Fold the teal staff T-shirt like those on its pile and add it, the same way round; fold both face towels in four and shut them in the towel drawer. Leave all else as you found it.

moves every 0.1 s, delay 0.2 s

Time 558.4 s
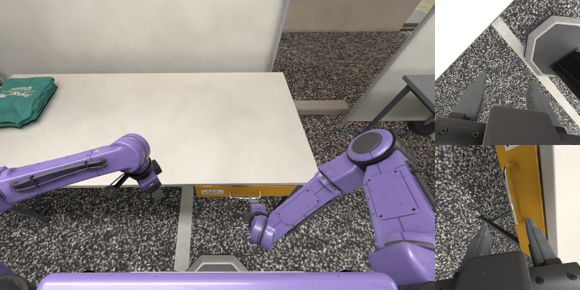C554 R535689309500583555505445583052e587585305 L449648312500600500563500422060e376584272 E500554

R524479486489505502504
R526479487488505502500
R529479487488504502504
R530479488488504502500
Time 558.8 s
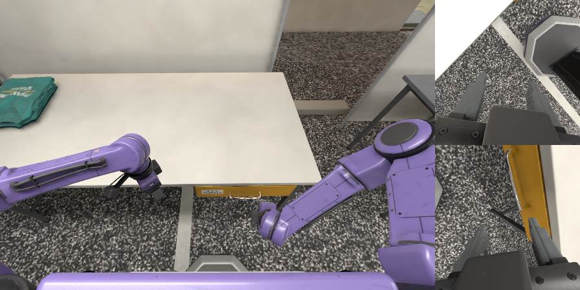C554 R542683305500589545510455589061e595575303 L449649312500600500563500422060e376584272 E500554

R532479488488504502505
R533478488488505502500
R532479489489504502500
R524484492492503502500
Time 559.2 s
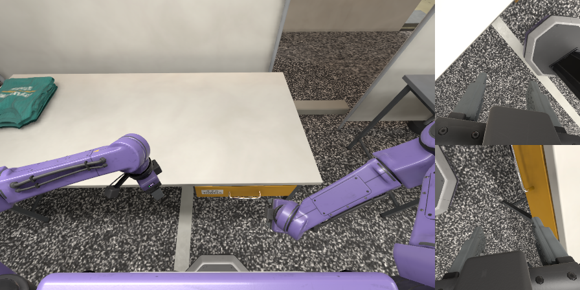C554 R551677301500594533515467593070e604563297 L449648312500600500563500422060e376584272 E500554

hold
R506497498498501500500
hold
hold
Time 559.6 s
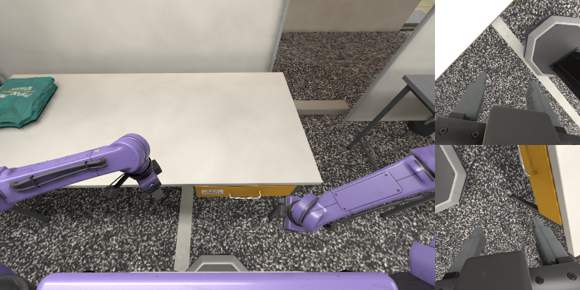C554 R558672299499597525518475595070e611553288 L448648312500600500563500422060e376584272 E500554

R500500500
hold
hold
hold
